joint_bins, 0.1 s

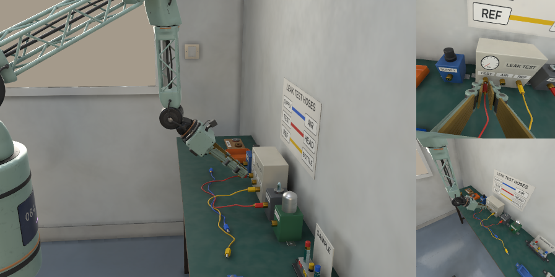R joints -42 62 115 48 -48 -3, 780 430 68, 76 -5 -65, -6 -100 1, 14. Torso joints 265. Base. Camera 505 -1046 708, 10 94 -32, 100 -10 1

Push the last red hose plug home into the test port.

129 128 127 128 128 127 0 128 128 128 128
